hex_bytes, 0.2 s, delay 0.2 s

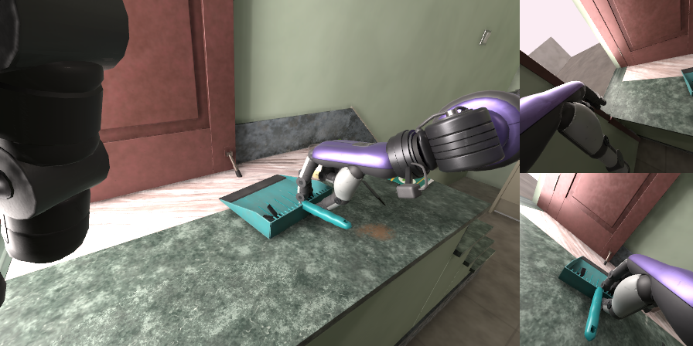R 150 363 523, -21 95 21, -62 -30 73, 3, tips 26 69 217, 42 97 219, 10 98 219, -18 75 98, -39 74 89. L 18 53 38, 0 100 0, 97 0 -23, 168, tips 26 19 216, 37 -182 218, 7 -183 219, -22 -184 213, -49 -181 180. Camera 397, 1 47 88, 100 -3 0

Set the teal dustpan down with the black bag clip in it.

8008037EE800800800E4D7FF7D080A8008277FF8018267FF7FC8088358037F182E800800800800800800000800800800800800800800800800800800800800800800
